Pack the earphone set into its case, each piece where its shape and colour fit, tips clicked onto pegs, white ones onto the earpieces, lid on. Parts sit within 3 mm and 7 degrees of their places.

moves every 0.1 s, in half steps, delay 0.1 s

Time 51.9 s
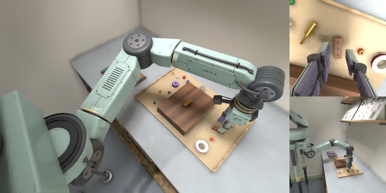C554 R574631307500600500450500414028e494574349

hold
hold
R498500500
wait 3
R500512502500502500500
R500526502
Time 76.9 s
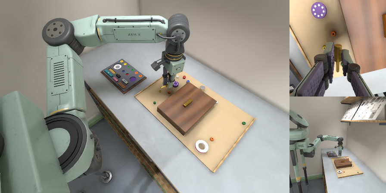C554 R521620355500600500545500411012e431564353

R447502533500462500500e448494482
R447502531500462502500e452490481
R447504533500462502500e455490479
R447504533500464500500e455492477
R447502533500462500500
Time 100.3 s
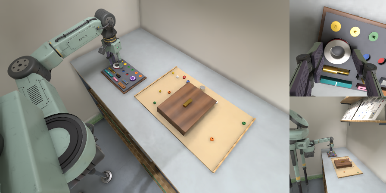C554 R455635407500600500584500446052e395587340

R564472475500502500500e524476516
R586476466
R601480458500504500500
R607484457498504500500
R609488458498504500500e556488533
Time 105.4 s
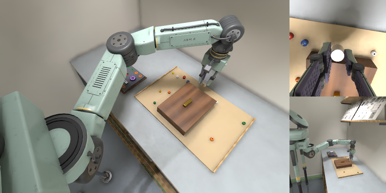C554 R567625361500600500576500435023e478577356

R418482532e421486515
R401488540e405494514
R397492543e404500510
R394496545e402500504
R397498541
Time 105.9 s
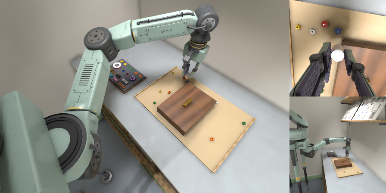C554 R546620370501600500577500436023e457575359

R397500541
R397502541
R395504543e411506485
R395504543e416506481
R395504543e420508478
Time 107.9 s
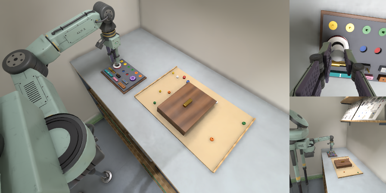C554 R455629407500600500576500436023e396581340

hold
R500508500
R500516500502498500500
R500520500
R500520500
R500520500
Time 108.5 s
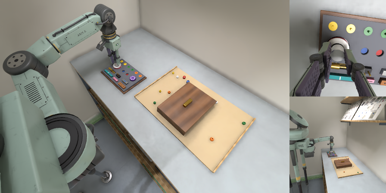C554 R455632407500600500577501436023e395583340

R500518500
hold
hold
hold
R500502500500500500510
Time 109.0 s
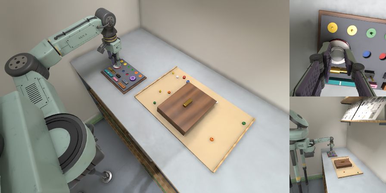C554 R455635407500600501577501436023e395585340

R500502500500500500505
hold
hold
R500492500
R500482500
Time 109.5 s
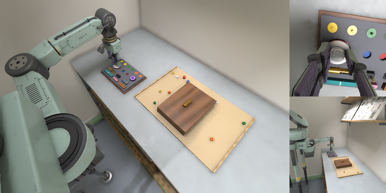C554 R455635407500600500577500436028e395585340

R506472499500504500500
R517468494500510500500e508480503
R534470489500518500500e515478508
R549476485500528500500e520486513
R561484481498536500500e526494518
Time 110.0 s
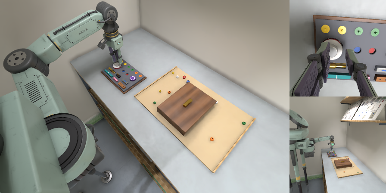C554 R460628405500600501570501429028e397581341

R564488479498538500500e529494521
R566488477500538500500e531494521
R566490477500536500500e533496521
R566492477500536500500e535496521
R564494479500538498500
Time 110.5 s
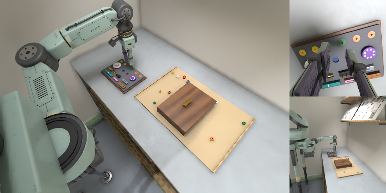C554 R477625400500600500542500409028e405579346

R566496477500538498500
R564498477500538500500
R566498477500538500500
R564496479500536500500e542496518
R566496477500538500500e546496519
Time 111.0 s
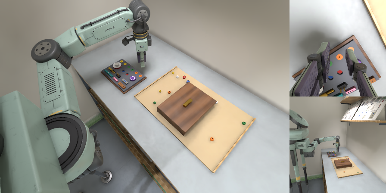C554 R497624393500600500505500400028e417579353

R566498477500538500500e546496517
R568500478500538498500e548500517
R566500477500538498500e546500515
R564500477500538500500
R566502477500538500500
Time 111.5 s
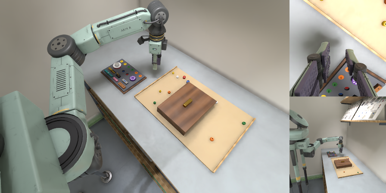C554 R514623387500600500470500405028e430579357

R566502479500536500500
R566502479500536500500
R566502477500538500500e555500508
R566504477500538498500e554498506
R564504477500538498500e554498504
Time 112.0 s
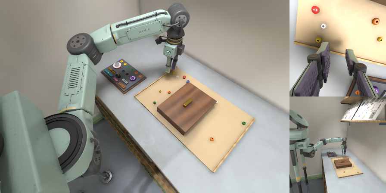C554 R532624382500600500440500420028e445579360

R564506477500538500500
R568506478500538500500
R566510477500538498500
R558512480500534498500
R551514483500528498500
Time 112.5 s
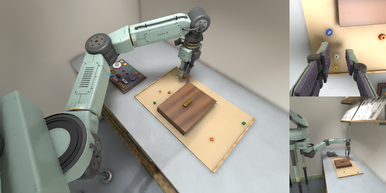C554 R547626376500600499418500443028e458581360

R536518489500520500500
R519522493e516502498
R504518499502504498500e502500500
R500508500
hold
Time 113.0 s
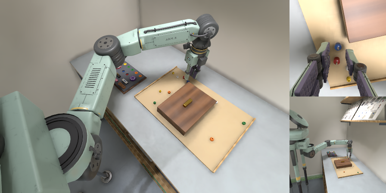C554 R553631374500600500411500454028e465583360

hold
hold
R500514500
R500528498
R500534498
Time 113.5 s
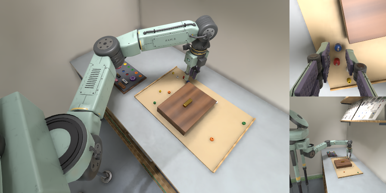C554 R553633374500600500411500454028e465584360

R500530500
R500522500
R500512500
R500504500
hold
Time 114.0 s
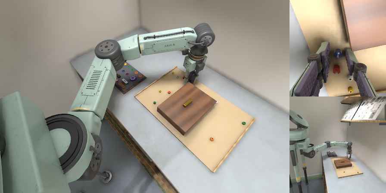C554 R553638374500600500411500454028e464587360

R500500500500500502472
hold
hold
hold
hold
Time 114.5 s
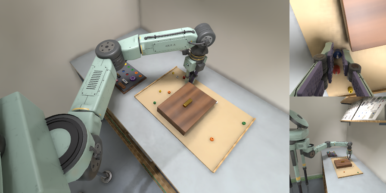C554 R553638374500600500411500454013e465587360

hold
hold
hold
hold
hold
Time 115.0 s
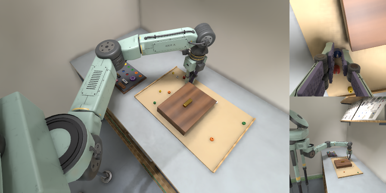C554 R553638374500600500411500454012e465587360

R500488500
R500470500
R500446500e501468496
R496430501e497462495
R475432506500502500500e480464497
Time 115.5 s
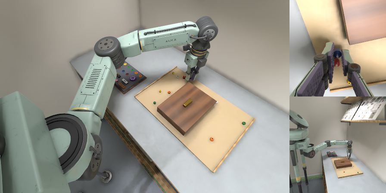C554 R553628374500600500411500454013e465581360

R448446512498504500500
R420466521498506500500
R399478526500508500500e405478498
R391492528500510502500e394470490
R386498530500510502500e395482486
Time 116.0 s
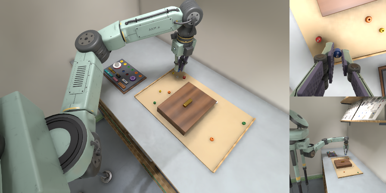C554 R532619379500600501409501459013e445575359

R386506530498510502500e401504485
R389512528498508502500e406514482
R389514528498508500500e410516479
R391514528500510500500e411518473
R389518528500510502500e416520469
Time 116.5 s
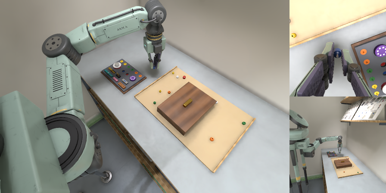C554 R502622387501600500405501467012e419578353

R391522528500510502500e422518466
R391524528500508502500
R395526527500508502500
R403530524500508502500
R414532522500508500500e447518464
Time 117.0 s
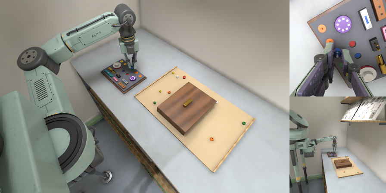C554 R474629394500600499403500475012e401585344

R441528516
R466522509
R490514502500502502500
hold
R500500500
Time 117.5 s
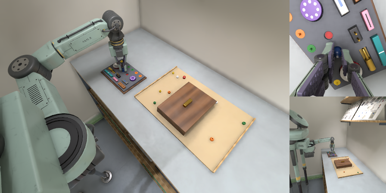C554 R465634396500600499402499478012e396587340

hold
hold
R500506502
R500512502502500498500
R502514500
R500512500
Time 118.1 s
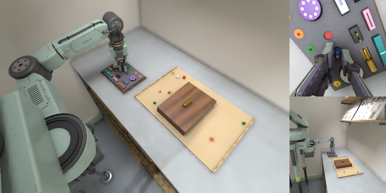C554 R465635396500600500402500478012e395588340

R500510500
R500510500
hold
hold
hold
R500502500500500500510
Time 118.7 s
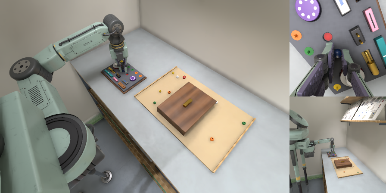C554 R465637396500600500402500478012e395589340

R500502500500500500506
hold
hold
R500492500
R500480500
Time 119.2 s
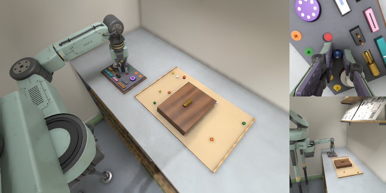C554 R465637396500600500402500478019e395589340

R504466499
R512458498500498500500
R535460495500494500509e524470516
R566468490500492500500e542470528
R595474484500488500500e561474539
